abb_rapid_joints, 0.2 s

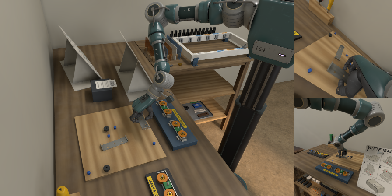R joints 49 76 -97 115 11 -56 105, 411 -342 71, 0 0 -100, 89 -46 0, 18, tips 17 23 108, 18 67 108, 6 45 63, -10 42 56, -22 42 51. Torso joints 883. Base. Camera 968 118 754, -63 -49 -60, -64 77 4
MoveAbsJ [49.1,75.6,-96.5,114.6,11.1,-55.6,105.1], vmax, fine, tool0;
g_MoveTo 17.9;
Set_thumb [16.8,22.9,107.7];
Set_index [17.9,66.9,108.0];
Set_middle [6.4,44.8,62.9];
Set_ring [-10.0,42.2,56.2];
Set_little [-21.9,41.9,51.3];
Set_torso [882.7];
Set_base [0.0,0.0,0.0];

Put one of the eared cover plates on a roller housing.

MoveAbsJ [44.7,72.1,-96.8,123.0,5.7,-67.1,111.2], vmax, fine, tool0;
g_MoveTo 2.5;
Set_thumb [17.1,30.8,103.6];
Set_index [19.3,56.4,103.5];
Set_middle [6.4,44.9,62.9];
Set_ring [-10.1,42.0,56.4];
Set_little [-21.6,41.9,51.2];
